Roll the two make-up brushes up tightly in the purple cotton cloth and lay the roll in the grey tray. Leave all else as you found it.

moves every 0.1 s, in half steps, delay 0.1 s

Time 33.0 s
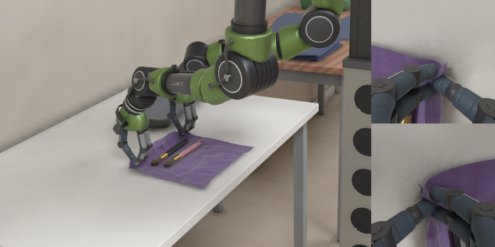C522 R485670678500600500579500439000t500493646i512505647m488505647e580592647 L454670630500600500413500549000t500508645i512496646m488497646e524593558

hold
hold
hold
hold
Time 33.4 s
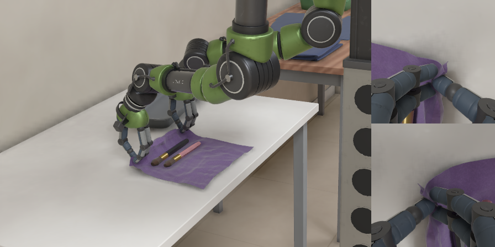C522 R485668678500600500580500439000t500493646i512505647m488505647e581592646 L454668630500600500413501549000t500508645i512496646m488497647e525593558

hold
hold
hold
hold
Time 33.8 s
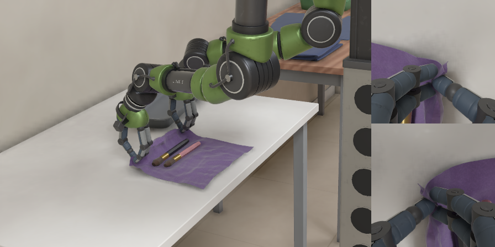C522 R485668678500600500580500439000t500493646i512505647m488505647e581592646 L454668630500600500413501549000t500508645i512496646m488497647e525593558

hold
R507494495501500504500 L507494495503500504500
R515488490503500508500 L515488490505500507500
R530482481510500513500 L530482481508500513500
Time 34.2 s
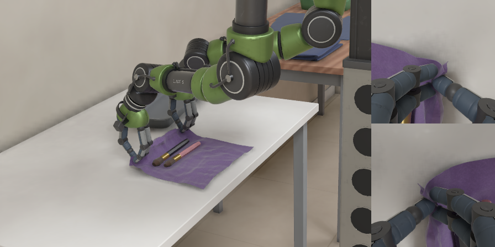C522 R485668678499600500580501439000t500493646i512505647m488505647e581592646 L455668630500600500413499549000t500508645i512496646m488497647e525593558

R543478473515500520500 L541478474511498521500
R556482465520500525500 L552482466517498530500
R561492461525500531500 L559492461519498536500
R563506460525500533500 L561506459520500538500
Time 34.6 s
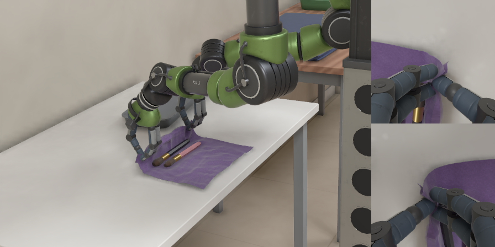C522 R492665674488599509579515440000t500493646i512505647m488505647e593593643 L461665626487599507413485548000t500508645i512496646m488497647e532593549

R559520461525500533500 L557520463519502536500
R550528466520498527500 L548528469517502530500
R541534474515498522500 L539532476513502522500
R528528482511498517500 L528528484510502515500
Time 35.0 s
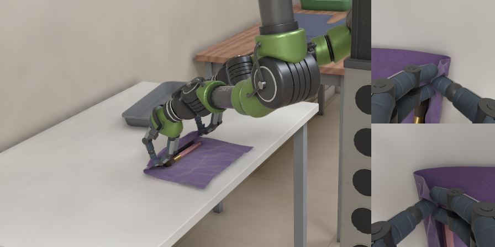C522 R501668668472593522574536443000t500493646i512505647m488505647e609591642 L469668620469593517418464546000t500508645i512496646m488497647e540590534

R519522489 L519520489507500509500
R509510493503500506500 L509512493503500506500
hold
R504502497 L502502498
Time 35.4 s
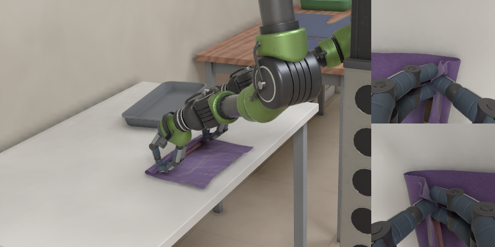C522 R503671666466591525572542445000t500493646i512505647m488505647e613591644 L472671619464591520421458545000t500508645i512496646m488497647e540589530

hold
hold
hold
hold
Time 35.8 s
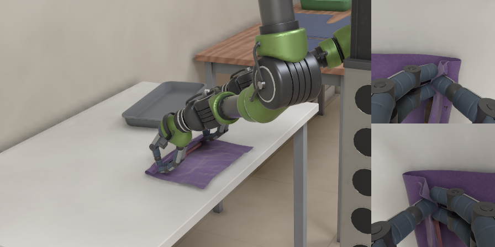C522 R503671666466591525572542445000t500493646i512505647m488505647e613591644 L472671619463591520421458545000t500508645i512496646m488497647e540589530

hold
R502500502 L500500498
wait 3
Rt500521489m500484492 Lt500481490i500513493m500515492
R502496500t500512493i500493495m500492495 L502498498t500489494i500505496m500507495
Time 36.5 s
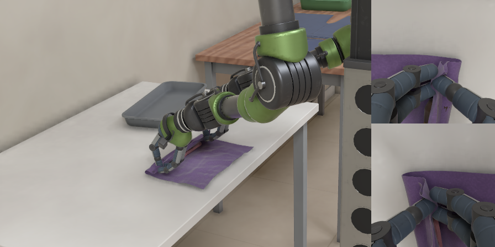C522 R504671666466591525572542445000t500493646i512505647m488505647e613591644 L472671619463591520421458545000t500508645i512496646m488497647e540589530

Rt500495498i500508498m500507498 L502496498t500505499i500491500m500491499
R500494500t500483500i500517500m500518500 Lt500516500i500481500m500480500
Rt500480500i500519500m500520500 L500494500t500519501i500480501m500479500
R500494500t500484501 L500494500m500484501
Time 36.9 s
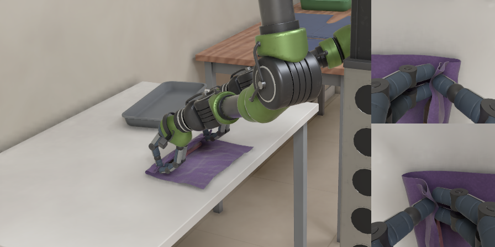C522 R504671666466591525572542445003t500490644i512510645m488510646e613590644 L472671618463591520421458545004t500512644i512490646m488491646e540589530

R504490499500500498500t500493500i500507500m500507500 L502488500499500496500t500506501i500493501m500493501
R508482497495500493500 L507482495497500492500i500498500m500498500
R519472489490500485500 L519472489492500485500
R529464479483500478500m500499500 L531466479486500476500
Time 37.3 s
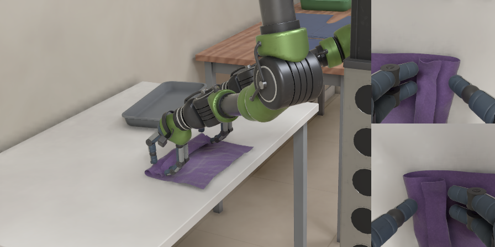C522 R504669666467591524573541445033t500474645i512524646m488525646e614590644 L472669618465592519420460545033t500526646i512476647m488476647e541589529

R550468466478500471500t500501500 L552468466481500468500
R568478454475500465500 L570478455480500462500
R581496446472500464500 L583496447478502461500
R583510443475498465500 L585510447480502462500
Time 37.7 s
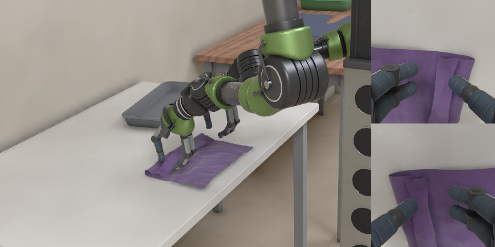C522 R511665662481597514577524441032t500475645i512524646m488524646e618589643 L479665613479597511415477547033t500525646i512476646m488476646e543588526

R570516453478498473500 L572516455483502468500
R552516466485500480500 L554516466489500477500
R532510481 L531510479492500487500
R515506492495500495500
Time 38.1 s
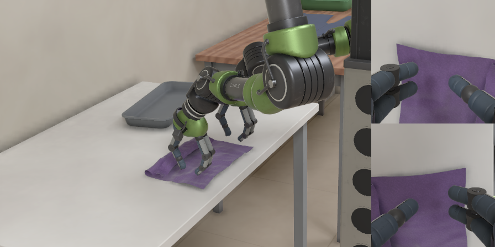C522 R523667654497600502580503440031t500475645i512524646m488524646e622588644 L492667605498600501413497549033t500525646i512476646m488476646e544586522

hold
hold
hold
R500504498 L500504500
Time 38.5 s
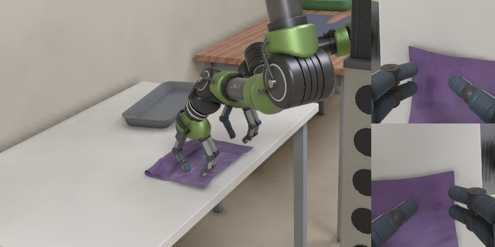C522 R525667653500600500580500440031t500475645i512524646m488524646e622588644 L494667604500600500413500549033t500525646i512476646m488476646e544586521

R500508498 L502510500
R500518498 L502518500
R500526500 L502526498502498500500
R500532500 L502532498
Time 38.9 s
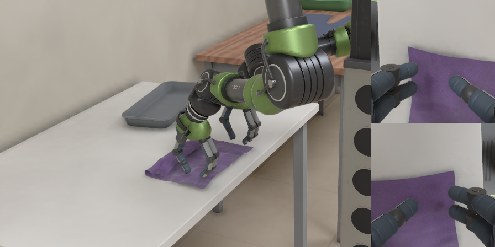C522 R525669652500600500580500440031t500475645i512524646m488524646e622588644 L494669604500600500413500549033t500525646i512476646m488476646e543586521

R500532500 L503532495
R502526500 L504526497
R502518500 L502518498
R502510500 L502512498
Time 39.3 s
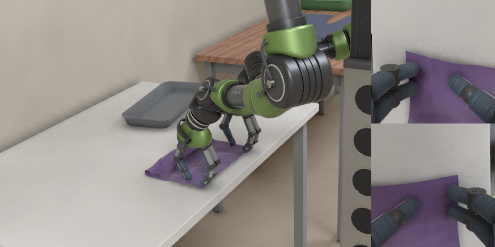C522 R525674652500600500580500440031t500475645i512524646m488524646e620589644 L494674604500600500412500548033t500525646i512476646m488476646e543586522

hold
hold
R500504500i500500501
Rt500499501m500501501 Li500500501m500500501
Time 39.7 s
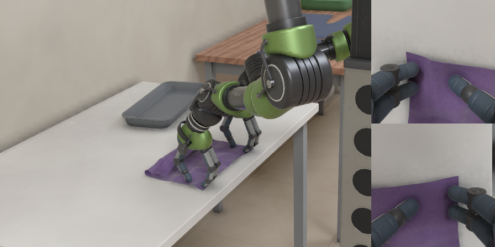C522 R525675652500600500580500440031t500475645i512524646m488524646e620589644 L494675604500600501413500548032t500525646i512476646m488476646e543586523

hold
R498504500t500504500i500496500m500496500 L500504500t500495500i500504501m500504501
R496504503t500505500i500495500m500495500 L498504500i500505500m500505500
R494504503t500505500m500495500 L494506503t500495500i500505500m500505500
R495504505t500505500i500496500m500495500 L492506503t500495500i500505500m500505500
R495504505t500505500i500496500m500495500 L492504503t500495500i500505500m500505500
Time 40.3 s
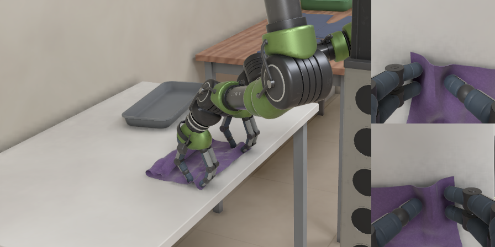C522 R524675653499600500580500440022t500480645i512520646m488519646e619589644 L494675604500600500413500548022t500520645i512481646m488481646e543587523

R495504505500500498500t500505500i500496500m500495500 L492504503t500495500i500504500m500505500
R495504505t500505500i500496500m500495500 L494504503t500495500i500504500m500505500
R495504505t500504500i500496500m500496500 L494504503t500495500i500504500m500505500
R495504505t500504500i500496500m500496500 L494504503t500496500i500504500m500504500
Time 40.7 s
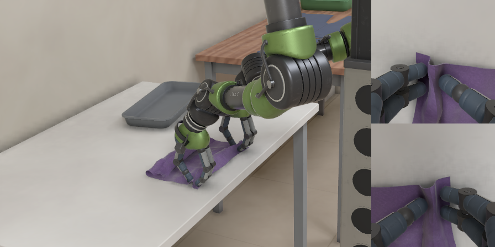C522 R523675653500600500580500440011t500486645i512515646m488514646e618589644 L492675605500600501413500548011t500514645i512486646m488487646e543587524

R495504505t500504500i500496500m500496500 L492504503t500496500i500504500m500504500
R495504505t500504500i500496500m500496500 L492504503t500496500i500504500m500504500
R495504505t500503501i500496501m500496501 L492504503t500496501i500504501m500504501
R495502505t500503501i500496501m500496501 L492504503t500497501i500504501m500504501
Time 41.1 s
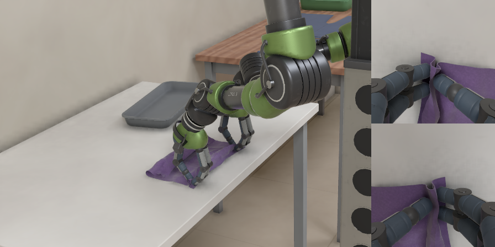C522 R522675654500600500580500440001t500491645i512510646m488509646e617589643 L491675606500600501413500548000t500508645i512491646m488491646e543587525

R495502505t500503501i500496501m500496501 L494504503t500496500i500504500m500504500
R493504505t500504500i500495500m500495500 L494506503t500495500i500505500m500505500
R493504505t500505500i500494500m500494500 L492506503t500494500i500506500m500506500
R493502505i500494499m500498499 L492502503t500499499i500502499m500502499
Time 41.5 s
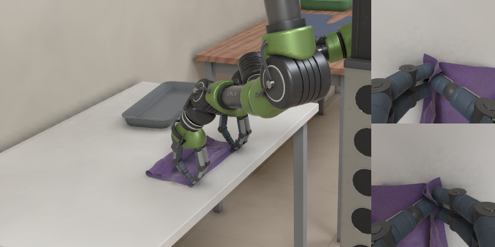C522 R521674655500600500580500440000t500494646i512507647m488506648e616590643 L490674606500600501413500548000t500506646i512492647m488493647e543588526

R495496505t500502499i500497499m500497499 L492498503t500490495i500509496m500509496
R497486505t500510495i500491496m500490496 L494488503t500482491i500515493m500515493
R495472505t500517491i500486493m500484493 L492472503t500478488i500518491m500519491
R497466505t500522488i500482491m500481491 L494464503i500518492
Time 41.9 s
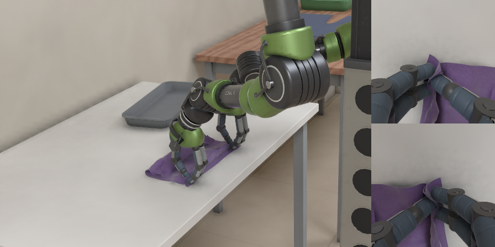C522 R520673656500600499580499440000t500494646i512506648m488506648e615590643 L489673607500600500413500548000t500505646i512493647m488494647e543588527

R499468504 L496468501
R498476502 L498478500m500518491
hold
L500494500
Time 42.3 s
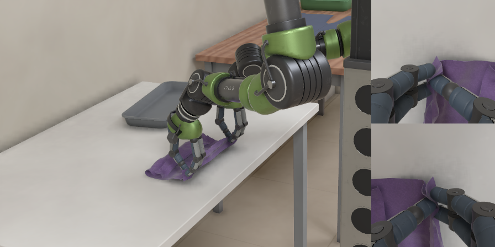C522 R519668656500600500580500440000t500494646i512506647m488506648e616590642 L488669608500600501413500548000t500505646i512494647m488494647e543588527

hold
hold
hold
R495492505500500498500 L494492503498500498500
R486484512497500494500 L483484509497500494500
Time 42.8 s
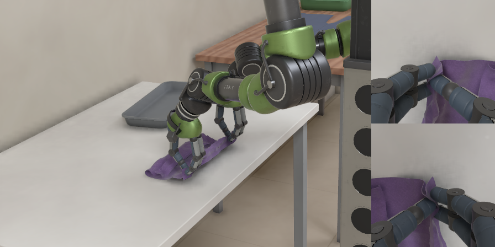C522 R519668656500600500580499440000t500494646i512506647m488506648e616590642 L488668608500600500413500548000t500505646i512494647m488494647e543588527

R469472523492500489500 L467472521492500489500
R454466531487500484500 L450464532489500483500
R437466542485500482500 L435464542489500479500
R430472547485500480500 L424468548489500477500
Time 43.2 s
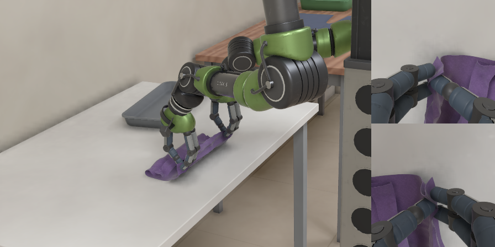C522 R515665659505600496579494440000t500494646i512506647m488506648e610591642 L484665610505600497413506548000t500505646i512494647m488494647e542589533

R424484550487500482500 L419482550489500479500
R424498550487500484500 L419496550489500481500
R430512547490500487500 L424512548490500485500
R436522544493500491500 L430522545492500489500
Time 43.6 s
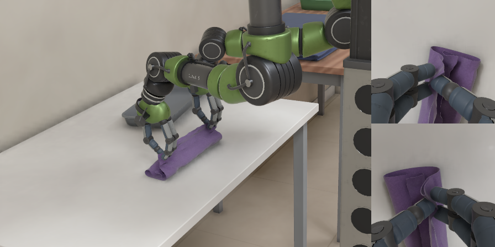C522 R503662666516598488578480441000t500494646i512506647m488506648e592593644 L472661618517598491414520547000t500505646i512494647m488494647e532593549

R447528536 L443532537
R454532531 L452536529500500498500
R465534523502500502500 L463536524502500502500
R472532518 L472532518503500506500
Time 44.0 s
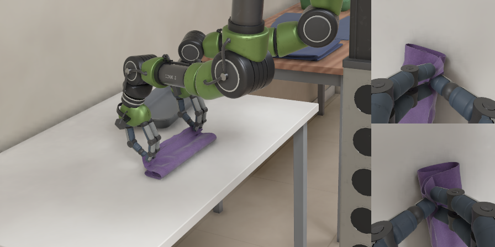C522 R493666673520597484577475442000t500494646i512506647m488506648e578591648 L461666625523597487415526547000t500505646i512494647m488494647e522592561

R482524513505500503500 L482524513503500506500
R487518510503500504500 L489518508
R495510505503500504500 L494510503503500504500
L498504500
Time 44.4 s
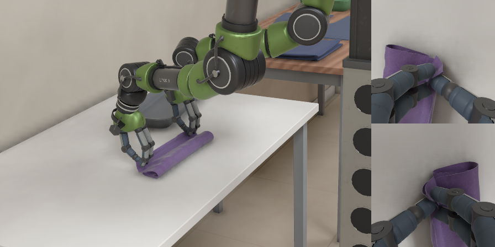C522 R489670676519597486577476441000t500494646i512506647m488506648e573590649 L457671628521597488415524547000t500505646i512494647m488494647e518591565

hold
hold
hold
R498498502t500521488m500482491 L498500500i500517492
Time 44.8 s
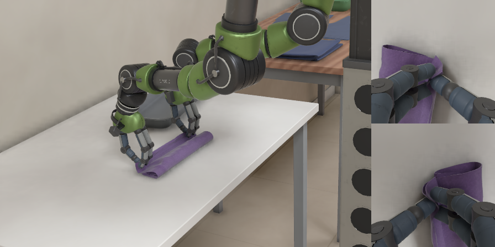C522 R489671676518597486578477441000t500494646i512506647m488506648e573590649 L457671628520597489415523547000t500505646i512494647m488494647e518591565

R497498505t500512492i500491494m500490494 L496500503t500488492i500510494m500510494
R495498505t500496498i500505498m500504498 L492498503t500504498i500496498m500496498
R493500505t500485499i500514499m500514499 L492498503t500515499i500486499m500486499
R493498505t500483501i500516501m500516500 L493498505t500517500i500484500m500484500
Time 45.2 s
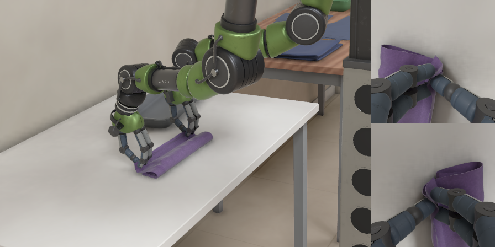C522 R488671676518597486578477441000t500493644i512507646m488507646e572590650 L456671629520597489415523547000t500507644i512493646m488493646e518591565

R493498505i500513501 L495498505t500515501i500487501
R496492503502500502500m500506500 L496492503502500502500t500506501i500494501m500494501
R502484498503500506500t500498500i500502500m500502500 L502484500503500506500
R513472492508500511500 L513472492506500511500
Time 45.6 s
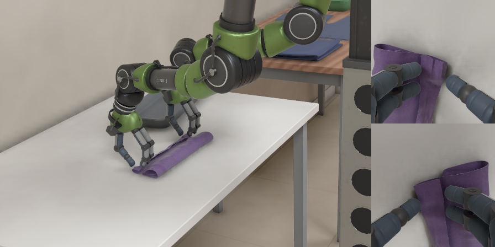C522 R487671677518598487578478441026t500478646i512521647m488521646e570590650 L455671629519598490415522547027t500523645i512479647m488479647e517591566

R524464484513500516500 L524464484509500519500
R542464472518500524500 L544464471514500524500i500501500
R559470461520500527500 L561470461517500530500
R568486456520500527500 L572486455517500530500
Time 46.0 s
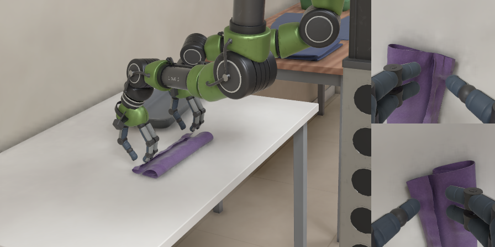C522 R491666675508599494579490440026t500477646i512521647m488521646e580592647 L459666627509599495413510548027t500522646i512479647m488479647e524592559

R568504456518500526500 L570504455516500528500
R554524466515500518500 L556522465513500520500
R535538477510500513500 L537536476508500513500
R517542489 L520544487
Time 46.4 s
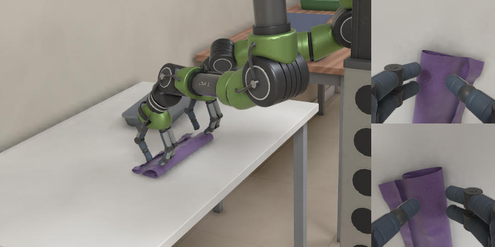C522 R501667668495600504579506440026t500477646i512521647m488521646e599593642 L469667620494600503413493548026t500522646i512479647m488479647e536592543

R507542495 L509544495
R504534497 L504534497
R504524497 L502524500
hold
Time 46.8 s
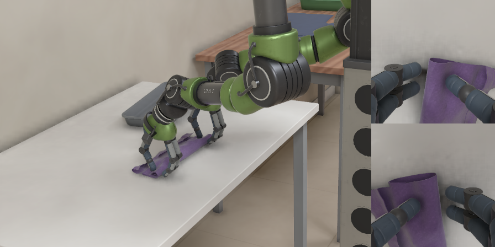C522 R502673668493600506579509440026t500477646i512521647m488521646e601592642 L470673619493600504413492548026t500522646i512479647m488479647e537592541

R502506500
R502502500 L502502498
hold
hold
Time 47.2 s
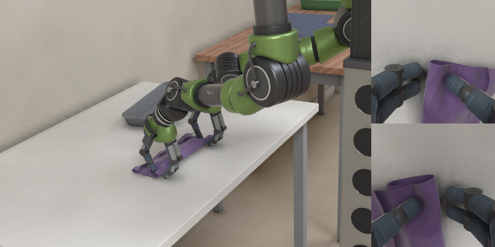C522 R502674668493600506579509440026t500477646i512521646m488521646e600592642 L470674619493600504413491548026t500522646i512479647m488479647e537592542

R500500500t500505500i500495500m500495500 L500502500t500494500i500505500m500505500
R498500502 L498502500
R496500503t500505500 L496502503t500494500i500505500m500505500
R494500503t500505500i500495500m500495500 L494500503t500494500i500505500m500505500
R494500503t500505500i500495500m500495500 L494500503t500494500i500505500m500505500
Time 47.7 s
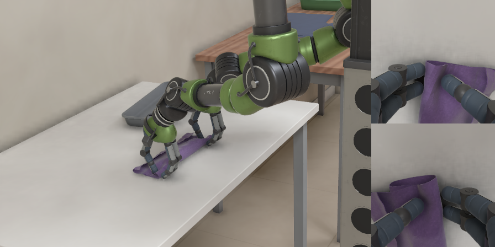C522 R502674668493600505579509440018t500482646i512517646m488517646e600592642 L470674619493600504413492548016t500517646i512484647m488484647e537592542

Rt500505500 Lt500494500i500505500m500505500
R496498503t500505500i500495500m500495500 L496500503t500494500i500505500m500505500
R496498503t500505500i500495500m500495500 L496500503t500494500i500505500m500505500
R496498503t500505500i500495500m500495500 L496500503t500494500i500506500m500506500
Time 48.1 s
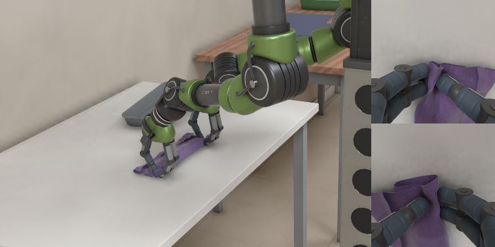C522 R501674668493600505579509440008t500487646i512512647m488512647e599592642 L469674620493600504413492548006t500511646i512488647m488488647e536592543

R496500503t500505500i500495500m500495500 L496502501t500493499i500506499m500506499
R496500503t500506500i500494500m500494500 L496502501t500493499i500507499m500507499
R497500505t500506500i500494500m500494500 L496502501t500498499i500507499m500507499
R497500505t500507499i500493499m500493499 L496502503i500507499m500507499
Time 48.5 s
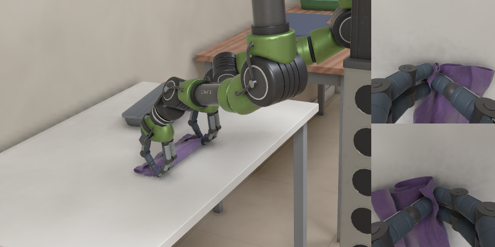C522 R500674669493600505579509440000t500492646i512508647m488509648e598593642 L468674621492600504413491548000t500506646i512492647m488491648e536592544

R497500505t500503499i500495499 L496502503t500497499i500503499m500506499
R496496503t500512495i500491496m500489496 L494496501t500488495i500508496m500508496
R496488503t500519490i500485493m500484492 L496488501t500480491i500514493m500514493
R495470505t500525485i500480489m500480489 L494470503t500475486i500519490m500518490
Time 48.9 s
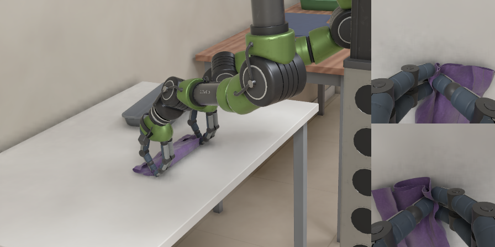C522 R499674669493600506579509440000t500493647i512506648m488507648e598593643 L467674621493600504413491548000t500507647i512493648m488494648e535592544

R493452505498500498500i500481490 L492452503
R491434507 L489434506500500498500
R489426508 L487426508
R489434508500500498500 L489434508t500478487
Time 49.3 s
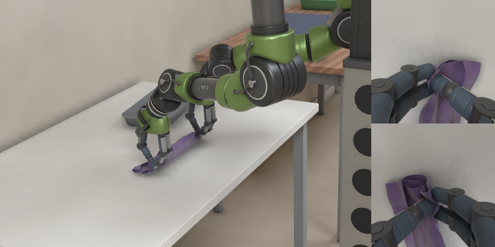C522 R497668670494600505579508440000t500494646i512506647m488506648e598593642 L466668622493600504413492548000t500505646i512494647m488494647e536592544

R493450505 L491450505498500498500
R496470503 L494470503
hold
hold
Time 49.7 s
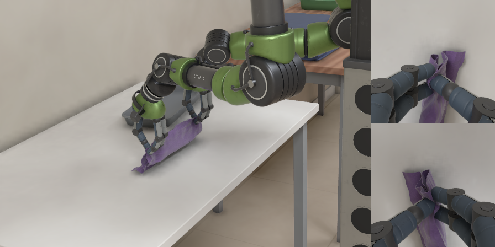C522 R496659671494600504579507440000t500494646i512506647m488506648e597593643 L464659623494600503413493548000t500505646i512494647m488494647e535592545

hold
hold
R500498500
hold
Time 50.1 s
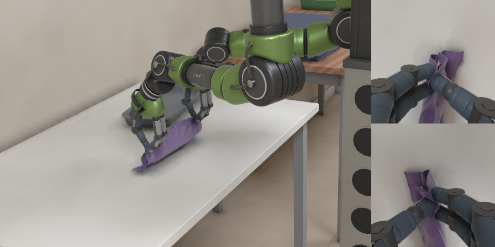C522 R496658671495600505580507440000t500494646i512506647m488506648e597593643 L464658623494600503413493548000t500505646i512494647m488494647e535592545

hold
hold
hold
hold
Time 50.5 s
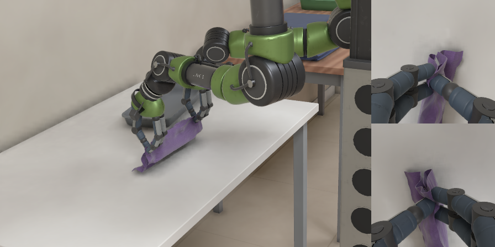C522 R496658672495600505580507440000t500494646i512506647m488506648e597593643 L464658623494600503413493548000t500505646i512494647m488494647e535592545

hold
R506494513500502500500 L510494511
R510490529500504500500 L518490526500496500500
R519482558498510500500 L532480550500494500500
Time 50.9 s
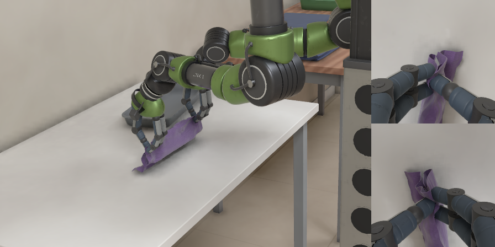C522 R496658672495600505579507440000t500494646i512506647m488506648e597593643 L464658623494600503413493548000t500505646i512494647m488494647e535592545

R526476581498514498500 L543474572500490500500
R531470601500518498500 L554468589500488500500
R534466610500518498500 L559466598500486500500
R535466614500518500500 L562464602500486498500
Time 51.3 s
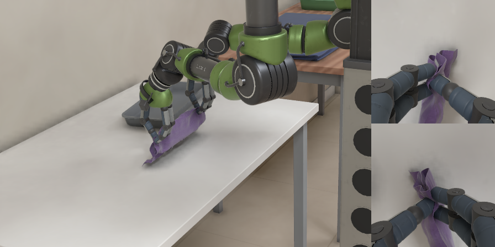C522 R499655683495600504575506434000t500494646i512506647m488506648e596593642 L470655634494600503410493544000t500505646i512494647m488494647e531593549

R535464614500518500500 L562464602500486498500
R535466612500518500500 L559464598500486498500
R532466606500518498500 L556466593500488498500
R527472587500516498500 L548472576500490498500
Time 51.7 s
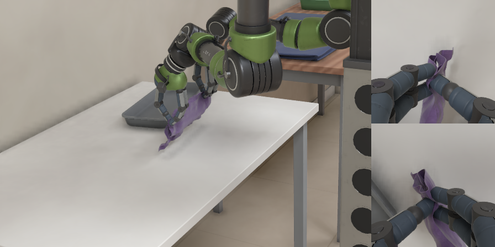C522 R504649702496600503568505427000t500494646i512506647m488506648e593593643 L480649650494600502407494537000t500505646i512494647m488494647e526592561

R522480564 L535480556502492500500
R513488536502506500500 L521488531
R506492515
R502496502502502500500
